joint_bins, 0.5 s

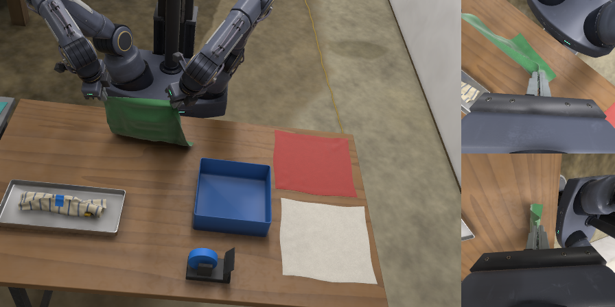R joints 29 30 58 91 -25 97 -54, 386 -168 219, -34 14 -93, -94 -3 34, 2. L joints -18 24 3 90 4 84 56, 385 59 222, -33 -30 -89, -56 82 -7, 3. Torso joints 415. Base. Camera 1541 139 1248, -68 7 -73, -3 99 12

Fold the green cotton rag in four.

107 167 109 90 107 136 123 2 140 167 127 89 126 136 104 0 128 128 128 128
